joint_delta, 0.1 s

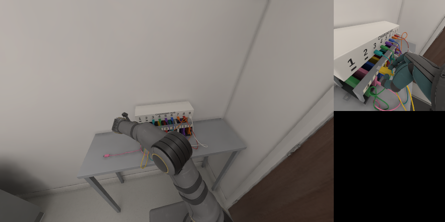R joints -34 31 2 83 -50 73 155, 545 172 1035, 54 3 -84, 2 -100 -3, 6, tips 15 26 90, 15 50 92, 6 38 53. Torso joints 555. Base. Camera 25 141 1543, 79 -17 -59, -21 -98 0

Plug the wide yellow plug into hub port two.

R520548488435506503484494t501506497i501493496m500500501 B500500500
